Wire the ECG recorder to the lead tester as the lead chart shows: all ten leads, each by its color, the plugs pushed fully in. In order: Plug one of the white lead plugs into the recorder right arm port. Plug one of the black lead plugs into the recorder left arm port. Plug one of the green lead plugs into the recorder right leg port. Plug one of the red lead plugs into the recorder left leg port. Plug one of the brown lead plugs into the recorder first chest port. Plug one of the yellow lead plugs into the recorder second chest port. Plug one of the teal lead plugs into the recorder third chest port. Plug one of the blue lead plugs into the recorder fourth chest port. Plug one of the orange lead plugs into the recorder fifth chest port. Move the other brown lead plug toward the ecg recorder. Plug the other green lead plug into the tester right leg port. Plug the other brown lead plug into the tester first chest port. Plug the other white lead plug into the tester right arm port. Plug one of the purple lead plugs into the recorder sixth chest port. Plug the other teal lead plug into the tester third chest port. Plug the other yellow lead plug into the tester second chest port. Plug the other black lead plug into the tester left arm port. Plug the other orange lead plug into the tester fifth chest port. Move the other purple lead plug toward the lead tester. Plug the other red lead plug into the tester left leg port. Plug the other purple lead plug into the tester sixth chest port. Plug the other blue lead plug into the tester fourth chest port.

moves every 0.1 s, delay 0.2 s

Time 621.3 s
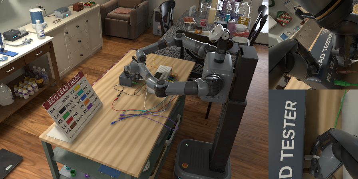C534 R511770682457585471570552549000t515535608i525554610m506545563r486543556e593690705 L491752674490595529528531409000t515453621i524449625m506449624r487449621e543708559

R489502504t506517491i499483488 L499516500
R489501504499500500500t506518490i499482487
R488501504
R488501504
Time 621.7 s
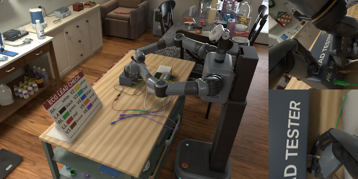C534 R509770683457585471570552549000t514536608i525554610m506545563r486543556e591691704 L491752674489595529528531409000t515452621i524449625m506448624r487448621e543709559

R489502503
R490501502 L499516500
R490501502
R490501502
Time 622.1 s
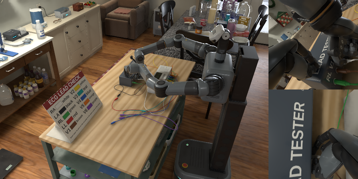C534 R507770683457585470570552548000t513537607i525554610m506545563r486543556e590692703 L491752674489595529528531409000t515452621i524449625m506448624r487448621e543709559

hold
hold
R496501500t507514492i499484488m500500501r500499501
R500501498t506505497i500494494m500499505r500498504
R502501498t504495500i501507498m500498508r500498506 L499516500m500509496
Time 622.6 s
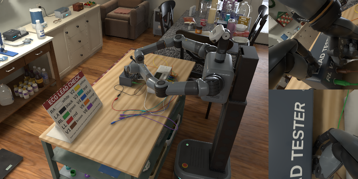C534 R507770684457585470570552548000t512537607i525554610m506545563r486543556e590692703 L491752674489595529528531409000t515452621i524449625m506448624r487448621e543709559

R501501498t502490501i501511499m500500506r500497507 L499514500i498519492m500510496r500504500
Rt503490502i501511500m500500506r500498507 L499506499499500500500
R499502500t502493500m500501505r500500505 L499495498e498494496
Rt501498499i500502500m500500504 L499485495500500500500e497489491
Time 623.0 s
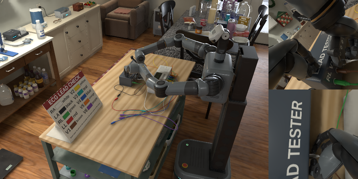C534 R508769682457585470570553548006t516530608i525562609m506544570r487540563e591691704 L491752674490595529528531409000t515452621i524448625m506448624r487450621e543709559

R501500500i500499500 L499474489500499500500t505482491i499515492m500509495r500497500
L500465479499497500500t505483492i499514493m500508495
L499458470499494500500t505481491i499515493m500509495r500497500
L499458462498492499500t506479489i499517492
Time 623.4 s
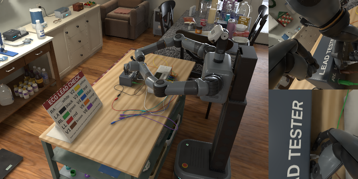C534 R508770683457585470570553548012t517527607i526566609m506544575r487540567e592691704 L490744670489595528529530409000t515453621i524449625m506448625r487451621e542705555

R500498500 L500461456498491498500
R503485504501499500500 L502466452498490498500t505482491i499515492e505478456
R505470508502499500500 L502468448498489498500t503490495i499510496m500506497
R506454507504497499500 L503471447497489498500t502498498i500505498m500503498
